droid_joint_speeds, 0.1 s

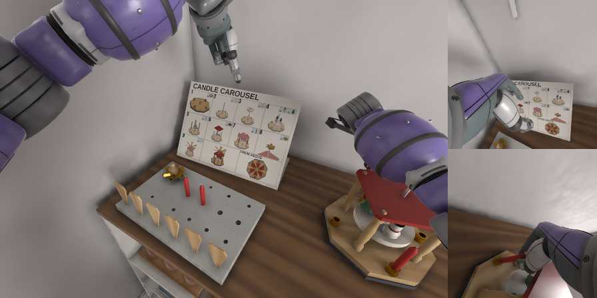R joints 96 22 -51 49 14 -107 66, 631 -340 924, -31 -14 -94, 43 -90 0, 2, tips 16 34 124, 16 58 125, 7 44 63, -10 42 56. L joints 125 24 -68 75 63 -85 68, 663 63 1180, 9 -31 -95, -96 -26 -1, 32, tips 15 -15 124, 15 -80 126, 6 -44 74, -10 -40 66. Torso joints 418. Base. Head 9 36. Camera 177 13 1314, 80 12 -59, 15 -99 0

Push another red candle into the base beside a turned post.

[-0.02, -0.06, -0.01, -0.11, -0.02, 0.08, 0.03, 1.00, 0.000, 0.000, 0.000, 0.000, 0.000, 0.000, 0.000, 0.000, 0.000, 0.000, 0.000, 0.000, 0.00, 0.00, 0.00, 0.00, 0.00, 0.00, 0.00, 0.66, 0.000, 0.000, 0.000, 0.000, 0.000, 0.000, 0.000, 0.000, 0.000, 0.000, 0.000, 0.000, 0.000, 0.000, 0.000, 0.00, 0.00, 0.00]
